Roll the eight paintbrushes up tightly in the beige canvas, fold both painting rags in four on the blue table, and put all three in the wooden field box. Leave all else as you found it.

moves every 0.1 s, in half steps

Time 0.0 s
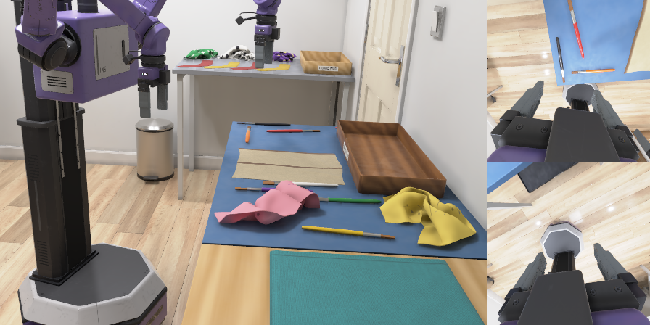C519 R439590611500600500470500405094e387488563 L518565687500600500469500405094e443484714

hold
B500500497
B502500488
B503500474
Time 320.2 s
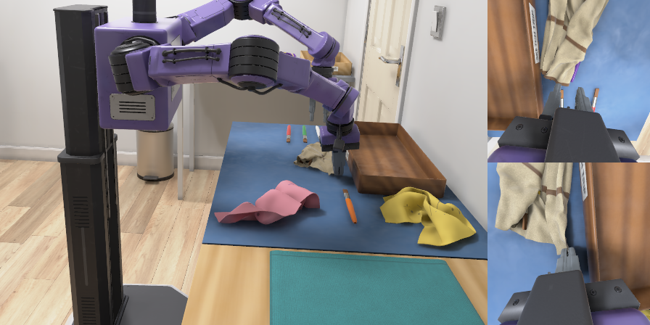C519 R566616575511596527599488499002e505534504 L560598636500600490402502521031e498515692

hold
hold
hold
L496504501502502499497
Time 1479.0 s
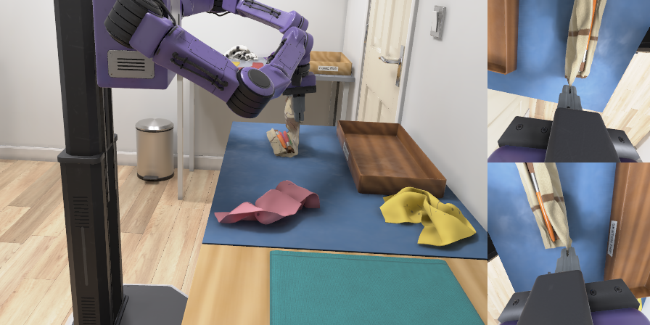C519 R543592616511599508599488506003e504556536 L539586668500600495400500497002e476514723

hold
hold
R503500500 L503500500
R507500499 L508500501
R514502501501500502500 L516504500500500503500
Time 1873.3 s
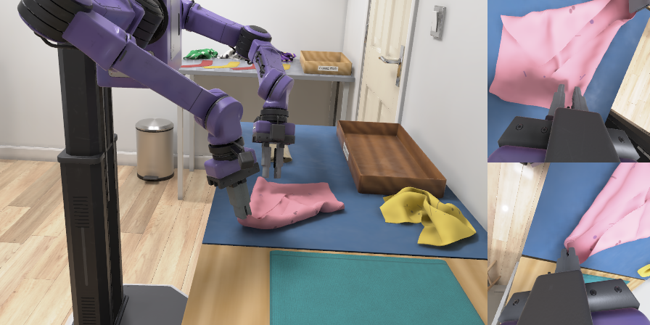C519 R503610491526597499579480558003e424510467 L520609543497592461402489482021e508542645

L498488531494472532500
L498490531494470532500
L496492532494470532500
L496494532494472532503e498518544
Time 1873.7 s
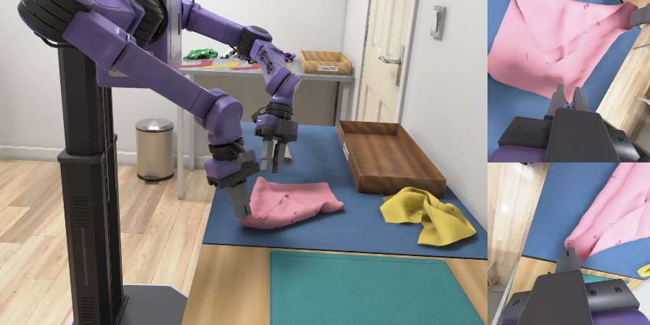C519 R503610491526597499579480558003e424510467 L519607548487589456411471466024e509543652

L498498531494472532500
L498500531494472532500
L497502527494472532500
L497504527494472532504
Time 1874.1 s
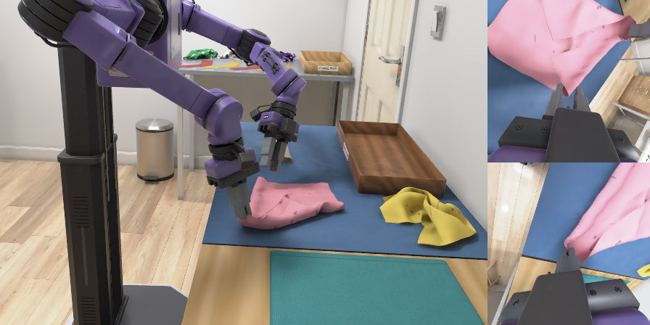C519 R503610491526597499579480558003e425510467 L519607553480585450422455455024e508546660

L497508524494472532500
L496510522494470532500e486528536
L494510518494470532500
L495512512494472532503
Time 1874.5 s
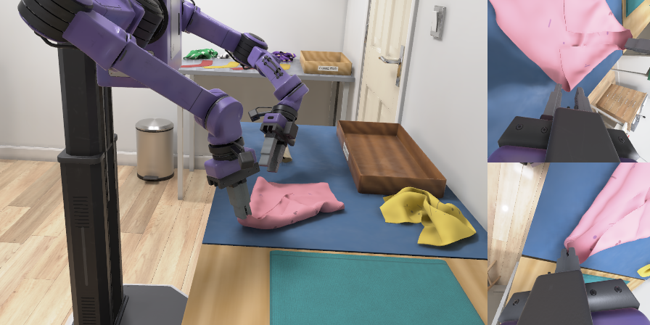C519 R503610491526597499579480558003e425509467 L518609556474578443441440445028e506550666

L497514508494472532500
L497516503492474531500
L496514501494476527500
L497512500496480522500
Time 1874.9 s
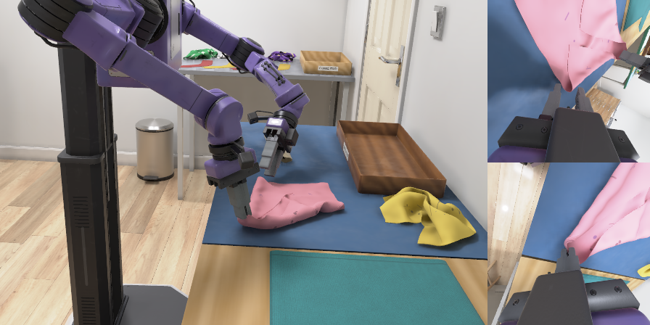C519 R503610491526597499579480558003e425509467 L517611557470570435464429440031e504554669

L497508497498486515500
L500506497498490510500
hold
L499502498500498503500
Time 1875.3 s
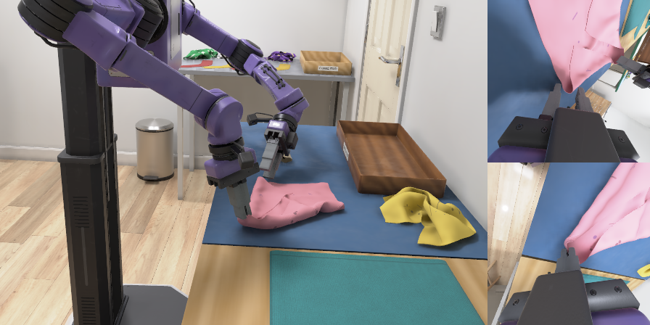C519 R503610491526597499579480558003e425509467 L517612557469567433472426439031e503556669

hold
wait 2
L499502493500496500500
L497502484500492500500e496508495
L494504478500488500500
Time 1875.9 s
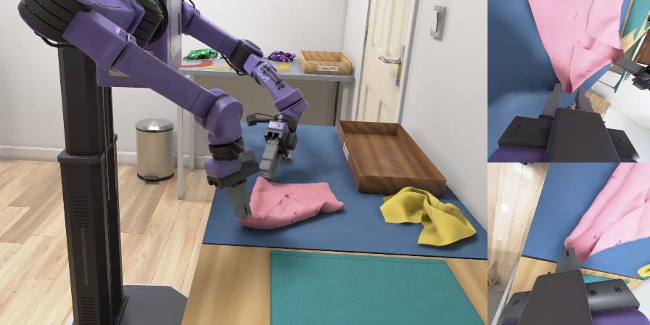C519 R503610491526597499579480558003e425510467 L517613556470567432473426438031e502556669

L495504476500488500500
L496504477
L499502480
L497500479
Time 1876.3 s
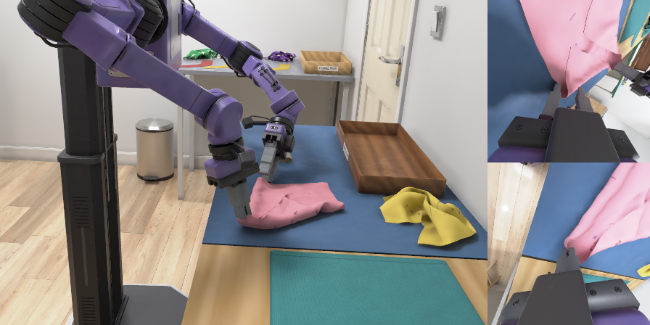C519 R503610491526597499579480558003e424510467 L516613552474567431476426437031e502557666

L496500477
L495500476
L495500476
L496500477
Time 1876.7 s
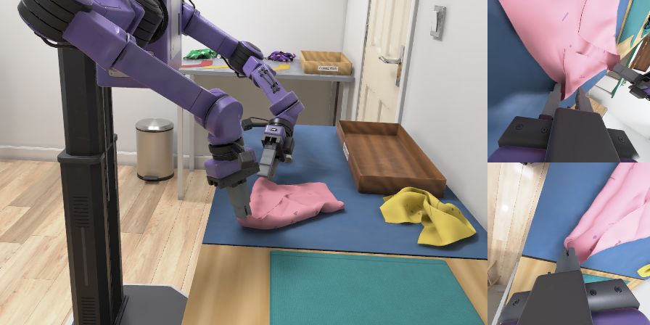C519 R503610491526597499579480558003e424510467 L515613548474567431476426437031e503556663

L497500481
L499500487
L500500494
hold
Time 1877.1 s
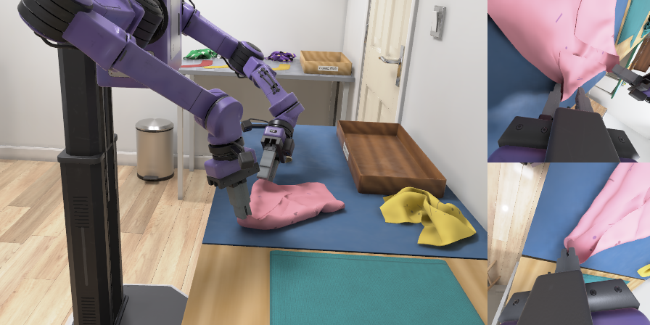C519 R503610491526597499579480558003e424510467 L515613545474567431476426437031e503556660

hold
L498500501500500500496
hold
L501502502
L501504502500500500496
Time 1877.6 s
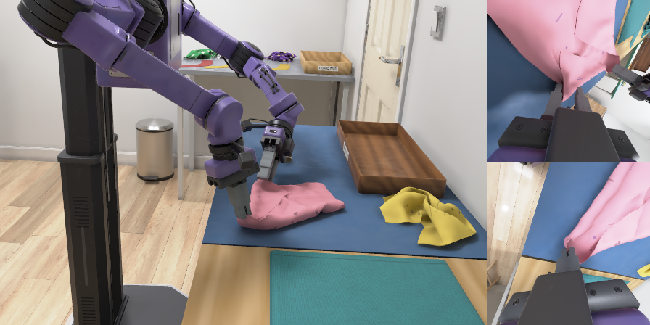C519 R503610491526597499579480558003e424510467 L515613545474567431476426437027e503556660

hold
L500504503499500498496
hold
L500504503500500500496
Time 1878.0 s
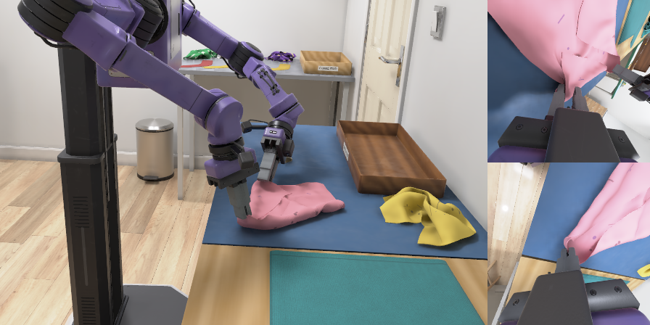C519 R503610491526597499579480558003e424510467 L515614545474567430476426437019e503557661

L501506502
L501506502500500500496
L501506502
L501504502500500500497
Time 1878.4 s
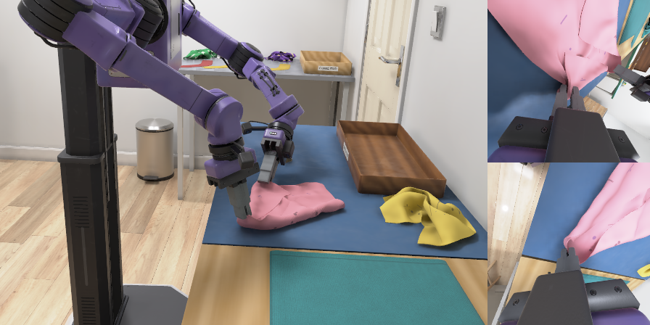C519 R503610491526597499579480558003e424510467 L515615546474567430476426437011e503557661

L501504502
L500502500500500500497
hold
hold
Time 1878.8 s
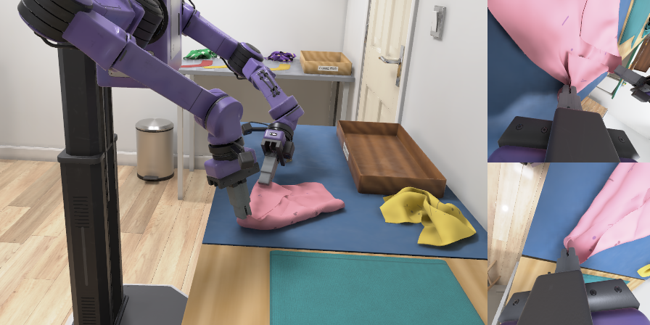C519 R503610491526597499579480558003e424510467 L516615546474567430476426437002e502557660

hold
L500494503500502497500e500502503
L500488503502506490505e503496503
L498480504503512482500
L498476504503518476500
